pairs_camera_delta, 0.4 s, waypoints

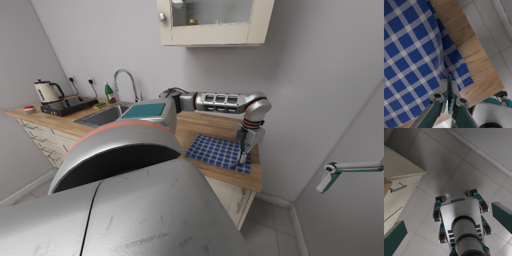R 316 172 220, 0 86 51, 41 47 -78, 144. L 234 143 601, 0 86 51, 42 46 -78, 2. Camera 1393, 0 -86 -51

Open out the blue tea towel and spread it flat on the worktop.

R: position x=+0 y=+0 z=+0 grip=+1 | L: position x=+0 y=+0 z=-1 rotation rx=+0.0 ry=+0.0 rz=+0.1 grip=-2
